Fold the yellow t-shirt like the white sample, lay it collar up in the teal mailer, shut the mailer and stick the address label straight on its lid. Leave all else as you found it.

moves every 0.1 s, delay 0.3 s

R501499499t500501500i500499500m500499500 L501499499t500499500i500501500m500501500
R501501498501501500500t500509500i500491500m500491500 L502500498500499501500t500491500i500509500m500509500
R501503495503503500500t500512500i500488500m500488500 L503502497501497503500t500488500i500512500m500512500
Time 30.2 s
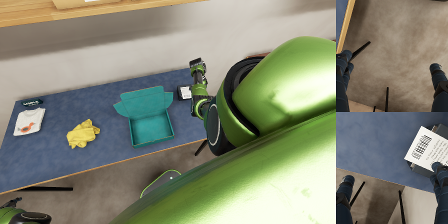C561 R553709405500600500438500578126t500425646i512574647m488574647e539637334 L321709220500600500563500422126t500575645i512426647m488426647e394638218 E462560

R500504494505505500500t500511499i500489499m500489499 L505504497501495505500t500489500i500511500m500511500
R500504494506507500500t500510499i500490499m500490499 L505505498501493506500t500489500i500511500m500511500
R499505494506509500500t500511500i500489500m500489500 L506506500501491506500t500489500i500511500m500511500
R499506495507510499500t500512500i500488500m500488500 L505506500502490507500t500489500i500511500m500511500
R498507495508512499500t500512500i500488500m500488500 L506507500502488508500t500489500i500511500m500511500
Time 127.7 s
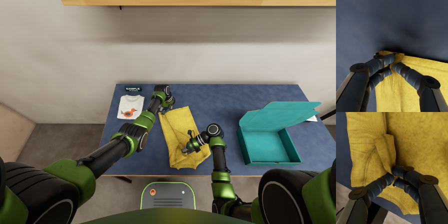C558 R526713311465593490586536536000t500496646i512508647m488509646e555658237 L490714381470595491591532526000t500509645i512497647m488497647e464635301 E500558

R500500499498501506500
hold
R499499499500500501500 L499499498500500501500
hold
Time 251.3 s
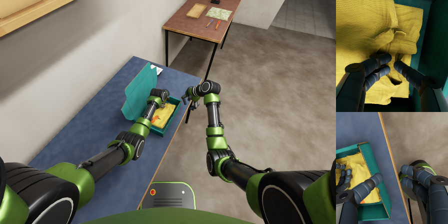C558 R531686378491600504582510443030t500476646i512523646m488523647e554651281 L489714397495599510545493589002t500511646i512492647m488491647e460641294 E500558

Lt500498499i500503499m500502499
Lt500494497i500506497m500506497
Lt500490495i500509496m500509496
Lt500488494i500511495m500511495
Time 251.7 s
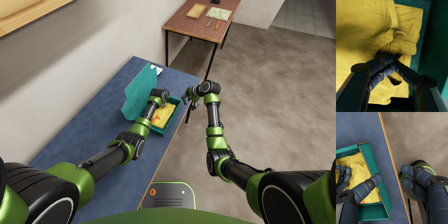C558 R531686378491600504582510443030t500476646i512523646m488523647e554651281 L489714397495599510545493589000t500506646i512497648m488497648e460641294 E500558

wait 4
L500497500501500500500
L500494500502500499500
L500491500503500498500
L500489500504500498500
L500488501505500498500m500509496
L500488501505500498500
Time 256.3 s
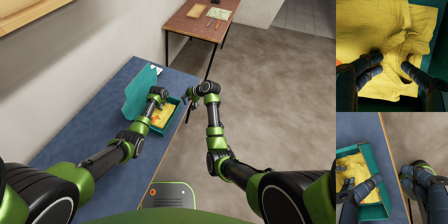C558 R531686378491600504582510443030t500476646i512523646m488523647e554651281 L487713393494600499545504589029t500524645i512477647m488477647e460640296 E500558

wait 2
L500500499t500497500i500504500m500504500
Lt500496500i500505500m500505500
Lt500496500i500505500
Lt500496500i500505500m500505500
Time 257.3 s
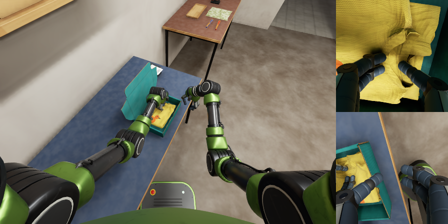C558 R531686378491600504582510443030t500476646i512523646m488523647e554651281 L487714393494600499545504589019t500519645i512483647m488482647e460640296 E500558

Lt500495500i500505500m500506500
Lt500494500i500506500m500506500
Lt500494500i500506500m500506500
Lt500494500i500506500m500507499
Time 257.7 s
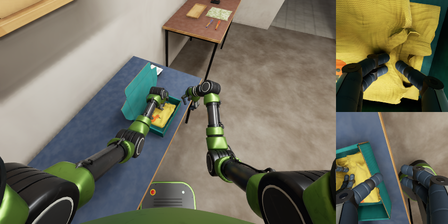C558 R531686378491600504582510443030t500476646i512523646m488523647e554651281 L487714393494600499545504589009t500514646i512488647m488487647e460640296 E500558

Lt500494500i500506500m500507499
Lt500494499i500506499m500507499
Li500505499m500506499
Lt500495498i500505498m500504498
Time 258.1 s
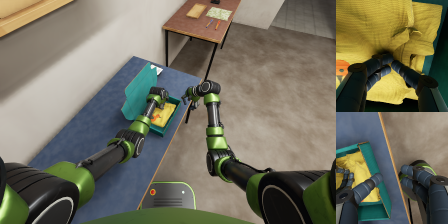C558 R531686378491600504582510443030t500476646i512523646m488523647e554651281 L487714393494600499545504589000t500506646i512495647m488493647e460640296 E500558

Lt500492496i500507497m500506497
Lt500490495i500509496m500508496
hold
Lm500507497
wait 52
L500494499t500492496i500507496m500506497
L499488499t500499498i500501498m500501498
L499481498499500500500t500507500i500493500m500493500
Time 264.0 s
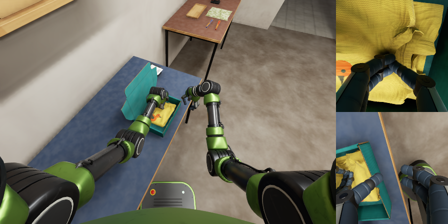C558 R531686378491600504582510443030t500476646i512523646m488523647e554651281 L487714393494600499545504589000t500503645i512497647m488496647e460640296 E500558

L497477496498500501500t500511500i500489500m500490500
L494480489497499501500t500510501
L489488480497499502500
L486495473497500501500
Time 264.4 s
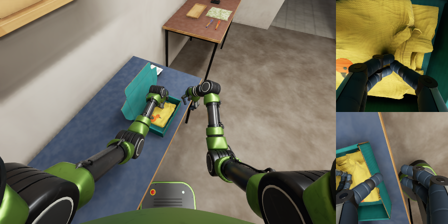C558 R531686378491600504582510443030t500476646i512523646m488523647e554651281 L487710393494600498545504589000t500507645i512494647m488493646e460640295 E500558

L485497471497500501500
L486498471
L486499471498500501500
L486499471498500501500
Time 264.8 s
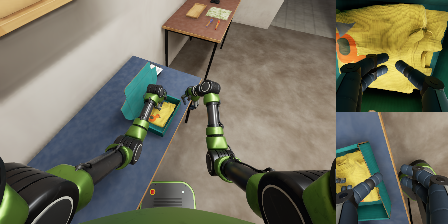C558 R531686378491600504582510443030t500476646i512523646m488523647e554651281 L483706386492600495545508589011t500515646i512486647m488486646e458644290 E500558

L486499472497500502500
L487502473
L488506476497500502500
L491514483
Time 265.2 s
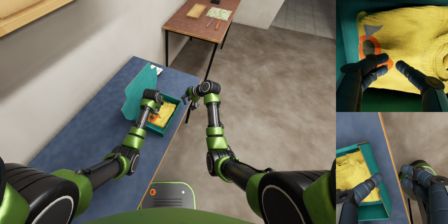C558 R531686378491600504582510443030t500476646i512523646m488523647e554651281 L478706376491599493545510589012t500515646i512486647m488486646e455649281 E500558

L495520491
L498521496
L500518498
L500511498
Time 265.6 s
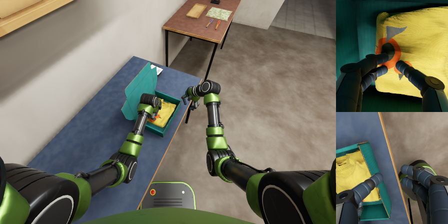C558 R531686378491600504582510443030t500476646i512523646m488523647e554651281 L475710369489599490544514589012t500515646i512486647m488486646e453652274 E500558

hold
hold
hold
hold
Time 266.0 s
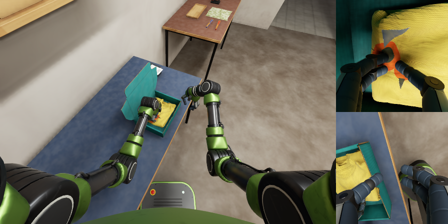C558 R531686378491600504582510443030t500476646i512523646m488523647e554651281 L475714369489599490544514589011t500514645i512486647m488486646e453652274 E500558

Lt500502501
hold
Lt500503501
hold
hold
Lt500503501
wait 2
L499502497
L499501496t500503502
L498501495
L497501493t500503501
L496502492
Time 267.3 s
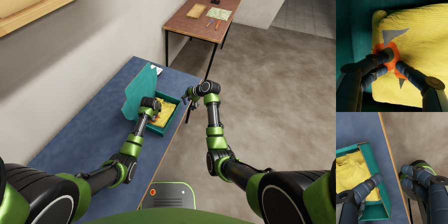C558 R531686378491600504582510443030t500476646i512523646m488523647e554651281 L475714369489599490544514589011t500514645i512486647m488486646e453652274 E500558

L496502492
L496502492
L497502492499500500500t500499500
L497502492
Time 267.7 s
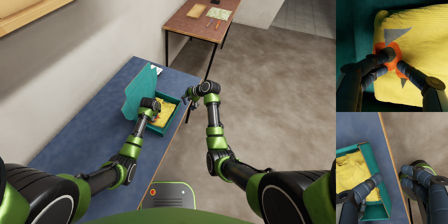C558 R531686378491600504582510443030t500476646i512523646m488523647e554651281 L474714367489599490544513589014t500517646i512486647m488486646e452653273 E500558

L497501493
L498501495t500498500
hold
Lt500498500
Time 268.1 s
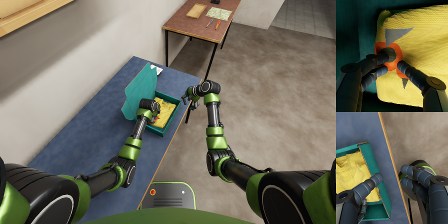C558 R531686378491600504582510443030t500476646i512523646m488523647e554651281 L473714365490599490544514589014t500517646i512486647m488486646e451653271 E500558

hold
hold
hold
Lt500498499
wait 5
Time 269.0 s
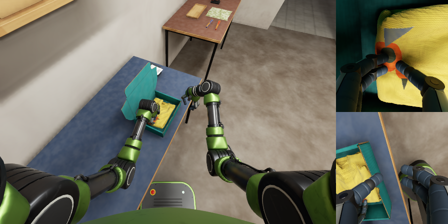C558 R531686378491600504582510443030t500476646i512523646m488523647e554651281 L473714364489599490544514589011t500514645i512486647m488486646e451654270 E500558

hold
Lt500500501
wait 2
R495499501501500500500t500497500i500502500m500502500 L499498499t500502500i500498500m500498500
R489499502501499500500t500489500i500511500m500511500 L499496499t500512499i500490500m500489500
R482499504501499499500t500481500i500519500m500519500 L500494499501500500500t500515499i500489500m500489500
R478500506501498498500t500476500i500524500m500524500 L500492499t500515499
R473501507501498498500t500480500i500520500m500520500 L500490499t500510499
R470501508501497498500i500513500 L500488499501500500500t500506500
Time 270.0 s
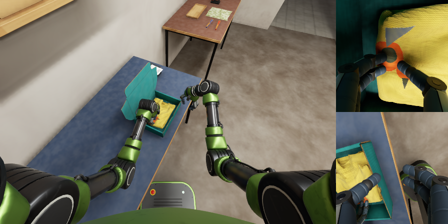C558 R529686378491599504582510444043t500469646i512529647m488529647e553650281 L472713364489599490544514588022t500520645i512481647m488481646e451654270 E500558

R468501508502497497500 L500487500t500500501
R468502509502497497500 L500487499502500499500t500496501
R467504508502497497500 L500487499t500494501
R467504509502496497500m500501500 L500487499502500500500
